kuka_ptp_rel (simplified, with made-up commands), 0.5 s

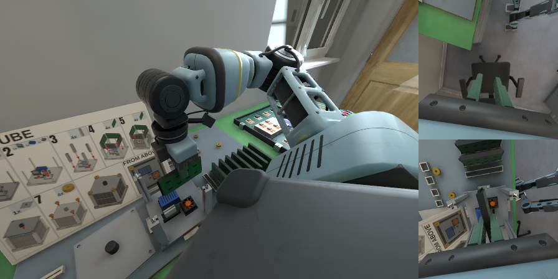R joints -31 125 77 131 111 -89 0, 373 -223 985, -2 -2 -100, -96 27 1, 11. L joints 149 79 -83 122 116 -116 126, 346 381 1083, 0 0 -100, -97 25 0, 26. Torso joints 364. Base. Head -55 38. Camera 178 -71 1278, 45 -65 -62, -82 -57 0

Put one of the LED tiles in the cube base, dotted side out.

R: PTP_REL {A1 -0.99, A2 10.31, A3 7.57, A4 -7.67, A5 2.94, A6 -4.28, A7 -38.29}
R: GRIP(0.1)
